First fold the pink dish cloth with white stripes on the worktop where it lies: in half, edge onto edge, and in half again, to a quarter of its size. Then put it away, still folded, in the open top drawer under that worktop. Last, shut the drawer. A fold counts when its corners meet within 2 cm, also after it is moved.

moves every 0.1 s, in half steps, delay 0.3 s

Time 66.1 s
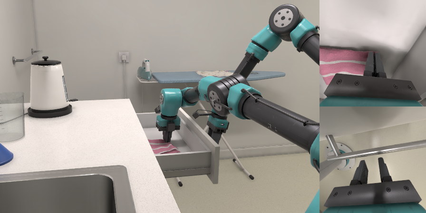C515 R559629578480598496481500598030 L508631583494599513596502530002

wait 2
L502506500
L502496498
L501478496
L503462494500498498500
L509462477496496497500
L516474452492494497500
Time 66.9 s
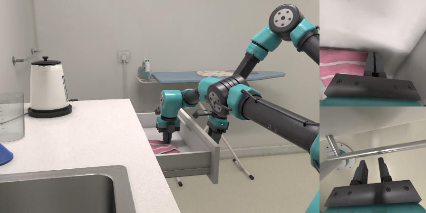C515 R559629578480598496481500598030 L508632583493599513596503530002

L525484428489490495500
L531496413487488492500
L528506418487488492500
L523512427489490493500
L516522450494494497500
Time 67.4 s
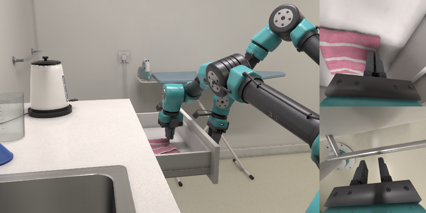C515 R559629578480598496481500598030 L512624573495600508594502534002

L509526473
L505528489498500498500
L502526498
L500524500
L500518500
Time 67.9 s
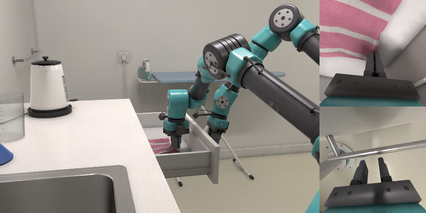C515 R559629578480598496481500598030 L517628557499600501591500541002

L500510500
L500510500
hold
L500510498
hold
hold
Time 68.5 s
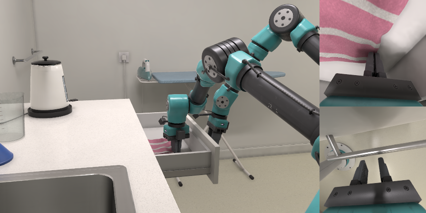C515 R559629578480598496481500598030 L517632557500600500591500541002

hold
L500504500
L500494498
L498478498
L496458500500502500512
L494436501500506500500
L494416499500510500527
L492400497500514500500
L491392495500518500531
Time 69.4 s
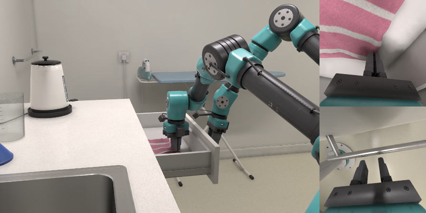C515 R558629578480598496481500598030 L517628557500600500592500540008

L492392487500518500500
L493394475500514500526
L498406450500504500500
L503420427498494500517
L506430403498486500500
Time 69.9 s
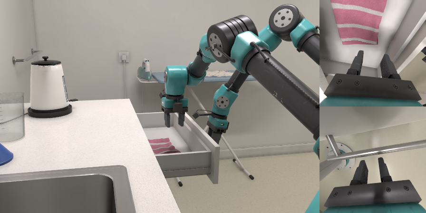C515 R559629578480598496481500598030 L515601555500600500596500527050

L508438386500480500509
L507440378500476500500
L509442380500476498509
L509450394500478498500
L506458406498480500500
